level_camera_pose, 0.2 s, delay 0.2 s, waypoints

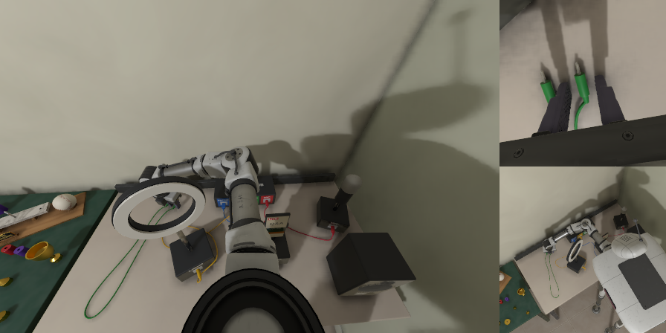R -354 677 438, 4 99 10, 95 0 -31, 29. Base. Camera 690, 0 70 72, 100 0 0
R411669359504599510595500469029 B500500500

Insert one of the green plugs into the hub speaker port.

R411670359504599510595500470000
